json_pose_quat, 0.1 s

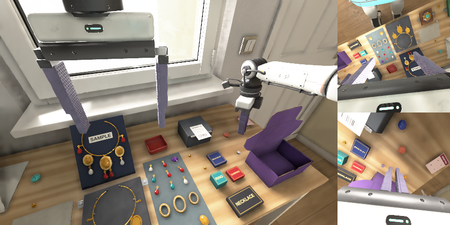R 573 -366 87, -10 -9 -99, 70 -72 -1, 11. L 369 51 343, 0 0 -100, 0 100 0, 128. Base. Camera 156 -10 516, 80 -9 -60, -11 -99 0
{"right": {"position": [0.573, -0.366, 0.087], "rotation": [0.023, 0.925, 0.375, -0.064], "gripper": 0.011}, "left": {"position": [0.369, 0.051, 0.343], "rotation": [0.000, 0.000, 1.000, 0.000], "gripper": 0.128}, "base": [0.000, 0.000, 0.000]}

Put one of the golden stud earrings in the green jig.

{"right": {"position": [0.571, -0.385, 0.086], "rotation": [0.022, 0.932, 0.356, -0.065], "gripper": 0.018}}
